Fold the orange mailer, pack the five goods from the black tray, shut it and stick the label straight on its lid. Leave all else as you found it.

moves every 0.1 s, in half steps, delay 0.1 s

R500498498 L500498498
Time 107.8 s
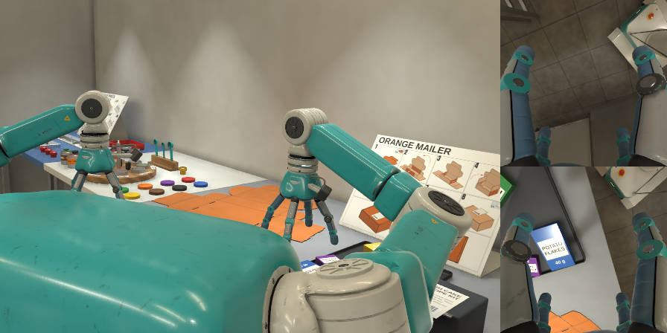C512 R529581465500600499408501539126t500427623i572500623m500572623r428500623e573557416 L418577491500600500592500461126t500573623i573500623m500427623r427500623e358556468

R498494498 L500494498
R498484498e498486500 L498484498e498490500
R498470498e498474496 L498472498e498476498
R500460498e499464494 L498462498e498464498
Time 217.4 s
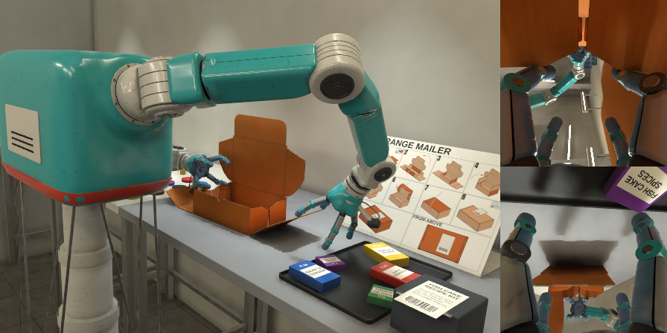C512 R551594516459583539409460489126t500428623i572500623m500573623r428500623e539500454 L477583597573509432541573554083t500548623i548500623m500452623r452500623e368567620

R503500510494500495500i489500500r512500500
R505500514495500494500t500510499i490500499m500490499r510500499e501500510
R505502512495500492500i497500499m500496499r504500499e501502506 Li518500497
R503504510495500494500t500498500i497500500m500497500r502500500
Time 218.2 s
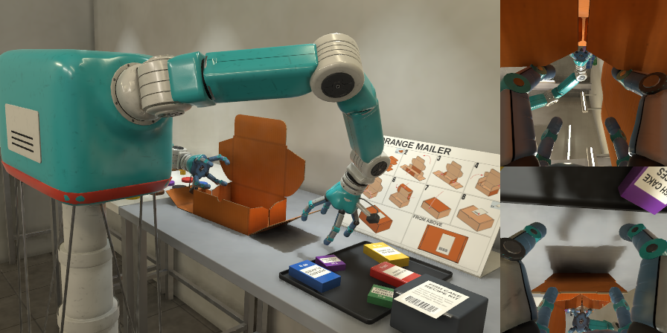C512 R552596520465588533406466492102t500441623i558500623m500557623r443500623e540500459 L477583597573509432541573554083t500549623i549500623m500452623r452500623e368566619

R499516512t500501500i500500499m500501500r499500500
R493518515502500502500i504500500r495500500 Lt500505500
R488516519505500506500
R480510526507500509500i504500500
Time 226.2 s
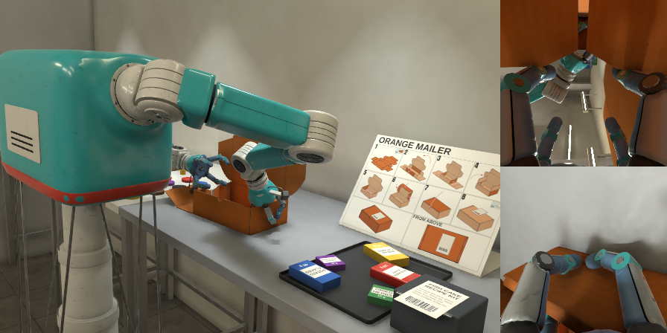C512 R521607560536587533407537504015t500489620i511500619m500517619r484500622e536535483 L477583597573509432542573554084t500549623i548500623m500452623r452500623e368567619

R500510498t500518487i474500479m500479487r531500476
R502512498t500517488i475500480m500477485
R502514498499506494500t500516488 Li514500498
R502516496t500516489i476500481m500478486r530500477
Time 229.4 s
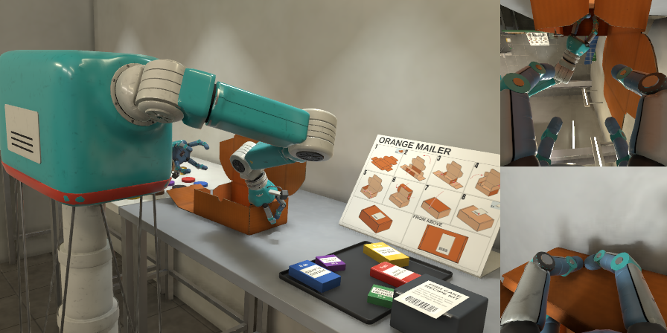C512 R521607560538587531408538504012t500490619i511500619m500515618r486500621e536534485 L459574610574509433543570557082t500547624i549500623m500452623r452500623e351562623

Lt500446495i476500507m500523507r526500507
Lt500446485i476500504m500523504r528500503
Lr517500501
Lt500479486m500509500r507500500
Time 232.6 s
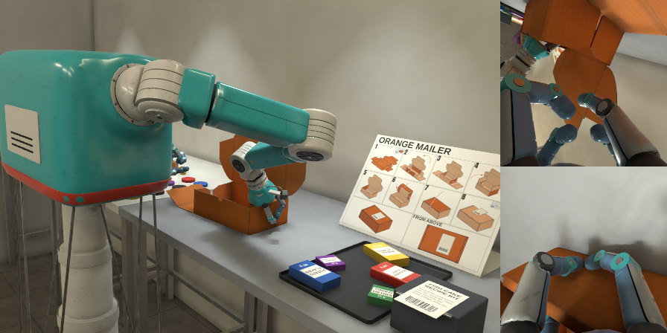C512 R521607560538587531408538504012t500490619i511500619m500515618r486500621e536534485 L449583608596522480489589543006t500500623i520500591m500481591r481500591e330578598

L484512495485468515500
L484512495485468515500
L484512495485470517500
L484512497485468517500
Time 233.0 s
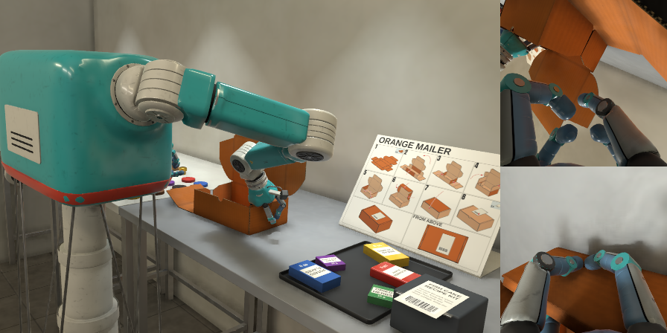C512 R521607560538587531408538504012t500490619i511500619m500515618r486500621e536534485 L446586606595531499471591528006t500500623i520500591m500481591r481500591e327582587

L484512497485468515500
L484512497485468515500
L486514497485470517500
L486512495486470517500
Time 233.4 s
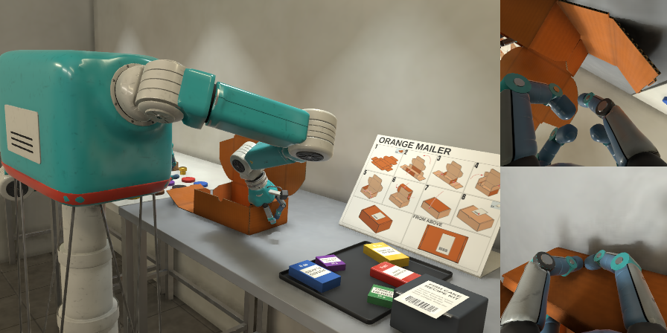C512 R521607560538587531408538504012t500490619i511500619m500515618r486500621e536534485 L442589605589542516456589509006t500500623i520500591m500481591r481500591e331589570

L484512495487470515500
L484512495485468515500
L486512495485468517500
L486512495485470517500
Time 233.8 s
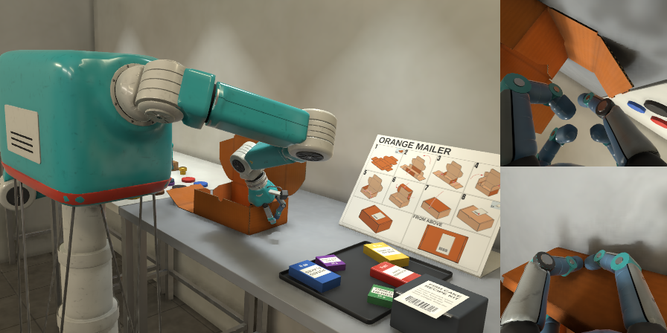C512 R521607560538587531408538504012t500490619i511500619m500515618r486500621e536534485 L438592604578554531447584488006t500500623i520500591m500481591r481500591e339592555

L484512495485470515500
L484512497485470515500
L486510497486470517500
L486512495486470517500
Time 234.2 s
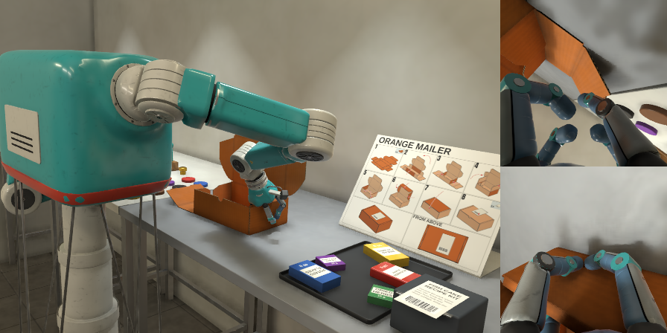C512 R521607560538587531408538504012t500490619i511500619m500515618r486500621e536534485 L434595603563566540443575467006t500500623i520500591m500481591r481500591e348592544

L488514495485470515500
L490520497487474513500e530496482
L498534502491482509500e505500506
L507548507493488507500e495502510
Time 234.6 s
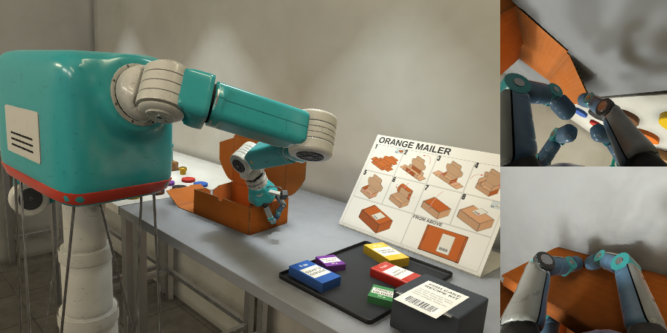C512 R521607560538587531408538504012t500490619i511500619m500515618r486500621e536534485 L431600602548576544444565448006t500500623i520500591m500481591r481500591e356591538

L517548514
L525540518
L528524526
L532508529
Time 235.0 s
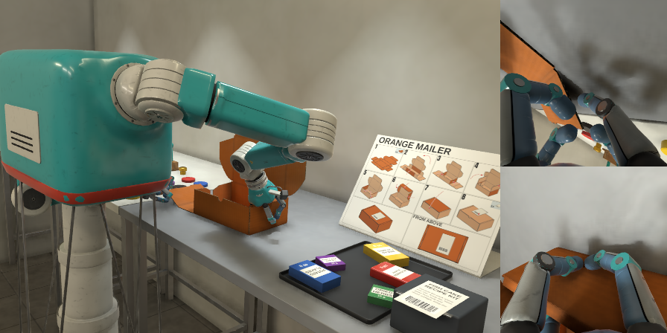C512 R521607560538587531408538504012t500490619i511500619m500515618r486500621e536534485 L435610606544578544445562445006t500500623i520500591m500481591r481500591e357592540

L527500516
L518498498
L520496482498500498500
L526494476495500494500e504500500
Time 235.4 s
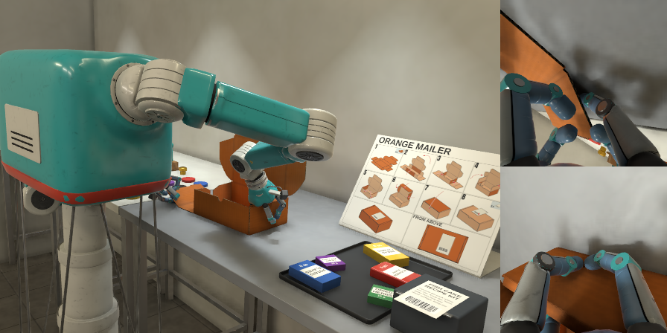C512 R521607560538587531408538504012t500490619i511500619m500515618r486500621e536534485 L440610608544578544445563445006t500500623i520500591m500481591r481500591e362593544

L528496476493500491500e497504514
L524496480491502489500e497504512
L520494482489508487500t500499500e495502508
L517492485489514483500t500498499
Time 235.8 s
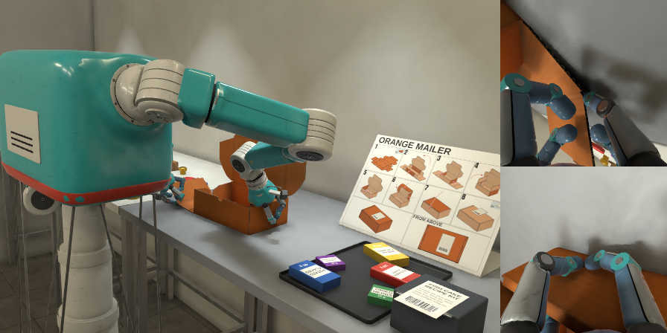C512 R521607560538587531408538504012t500490619i511500619m500515618r486500621e536534485 L445610603550577539449563442008t500502624i520500591m500481591r481500591e362593545

L513490487494516475500t500497499
L507488491499516468500t500496498
L505484490503514462500t500496498
L505484492505512462500
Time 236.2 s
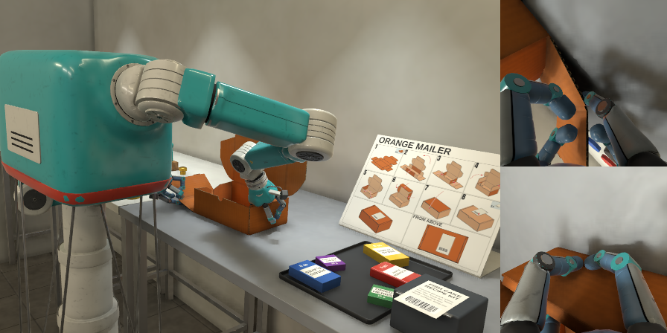C512 R521607560538587531408538504012t500490619i511500619m500515618r486500621e536534485 L447608600568567530455571445008t500502624i520500591m500481591r481500591e355593546

L503490494504508476500t500495497
L502494496501504490500
L502496498t500495497
hold
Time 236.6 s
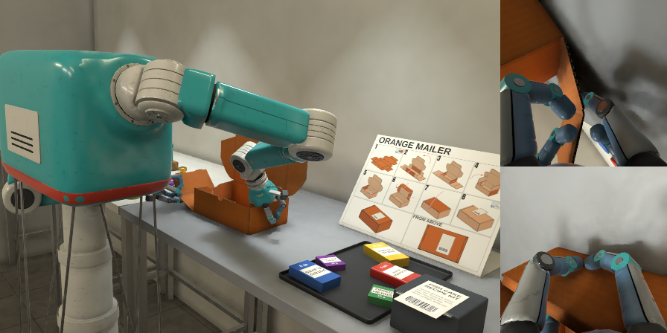C512 R521607560537587532408538504012t500490619i511500619m500515618r486500621e536534485 L448606599578555528464578449006t500501624i520500591m500481591r481500591e347593547

L502496498500500498500
L505490494504506482500t500495497
L507484491507510468500
L507480489509504465500
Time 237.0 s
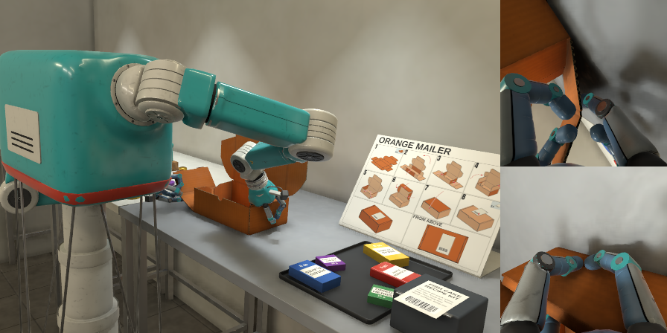C512 R521607560537587532408538504012t500490619i511500619m500515618r486500621e536534485 L448605599584548527469582451005t500499623i520500591m500481591r481500591e344592548

L511474485511494469500
L518470479512490475500
L524470476510492479500
L528474474505496486500t500496498
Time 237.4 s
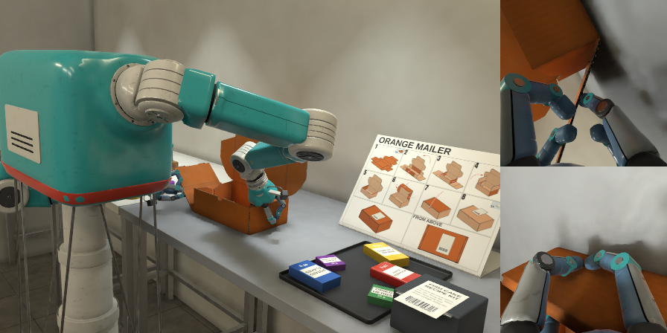C512 R521607560537587532408538504012t500490619i511500619m500515618r486500621e536534485 L451600596590527533489590457006t500500623i520500591m500480591r481500591e340591544

L530478475
L530484475
L524490480
L504500498t500499499
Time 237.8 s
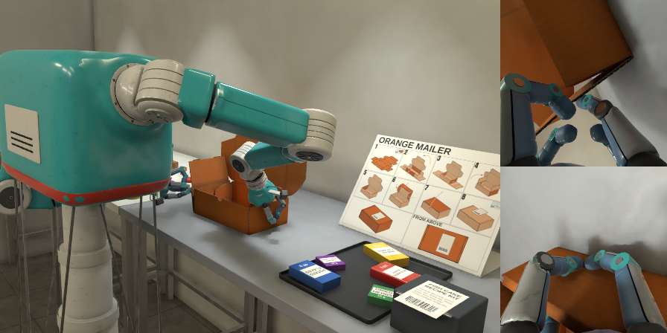C512 R521607560538587531408539505012t500490619i511500619m500515618r486500621e536534485 L457596590591523534493591458003t500497622i520500591m500481591r481500591e345590537

L483508517
L472516528500502504500t500501500
L469522531497504510500t500502501
L471530532492506517500t500503502
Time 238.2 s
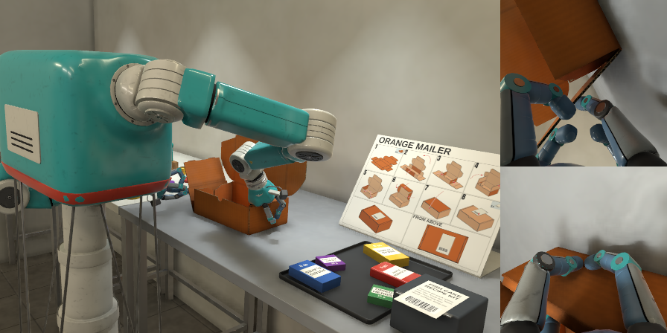C512 R521607560538587531408539505012t500490619i511500619m500515618r486500621e535534485 L453598594591525533491590458002t500496621i520500591m500481591r481500591e343591540

L470532527490510521500t500503502
L450516524492510517500
L428494524499510512500
L428478526503516512500e422472568
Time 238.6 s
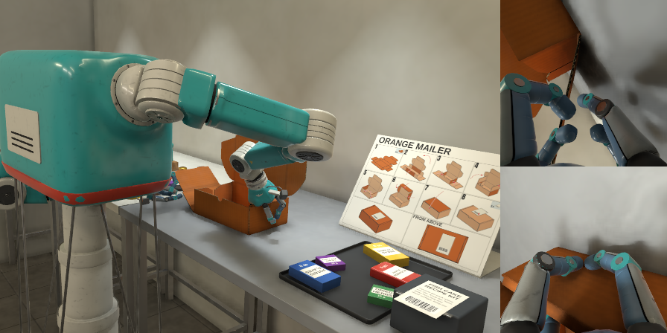C512 R521607560538587531408539505012t500490619i511500619m500515618r486500621e535534485 L443603599589538526477586455005t500499623i520500591m500481591r481500591e335590551

L443470531507524517500
L457468534508528519500
L463470535511530517500
L471474532511530515500
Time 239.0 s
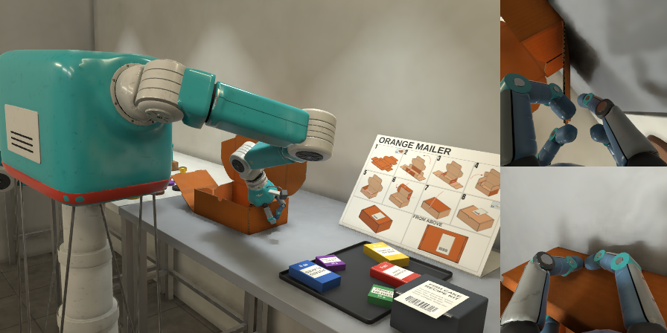C512 R521607560538587531408539505012t500490619i511500619m500515618r486500621e535534485 L431597605587547512459584465005t500499623i520500591m500481591r481500591e320583570

L479480528513530511500
L488488525515530507500
L496492522518530506500
L502496518518532504500
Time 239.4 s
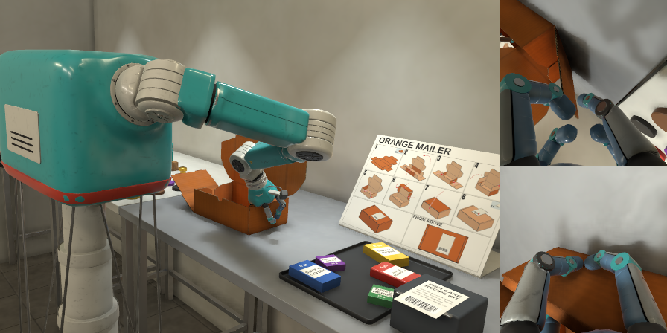C512 R521607560538587531408539505012t500490619i511500619m500515618r486500621e535534485 L427594611584554498447583485005t500499623i520500591m500481591r481500591e313571591

L505498516518532502500e507462555
L505500516518532502500
L507500515518532502500
L507498517520530500500
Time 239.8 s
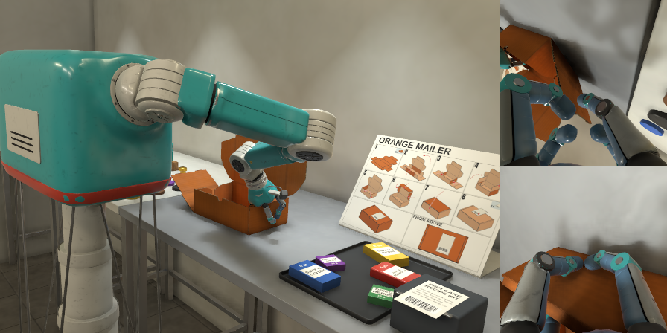C512 R521607560538587531408539505012t500490619i511500619m500515618r486500621e535534485 L428593614582556486445583509005t500499623i520500591m500481591r481500591e314562604

L507498517520532500500
L507498517518532502500
L507498517518532502500
L507498515520532502500
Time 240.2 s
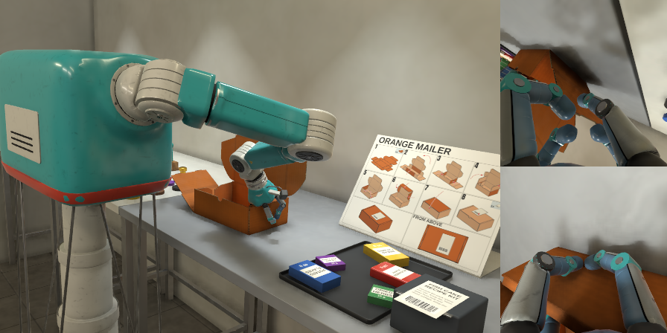C512 R521607560538587531408539505012t500490619i511500619m500515618r486500621e535534485 L429593617577559476449580533005t500499623i520500591m500481591r481500591e318557612

L507498515520532502500
L507498515520532502500
L507498517518530500500
L507498517518530500500
